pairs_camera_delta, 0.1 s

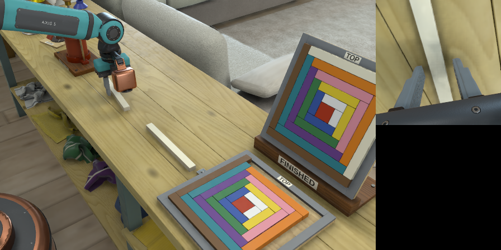R -251 -121 1332, 1 80 60, 88 -29 37, 42. Base. Camera 719, -1 -80 -60

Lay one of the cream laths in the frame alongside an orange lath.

position x=+0 y=+0 z=+1 grip=-40 | base forward=+0 left=+0 turn_left=+0.0
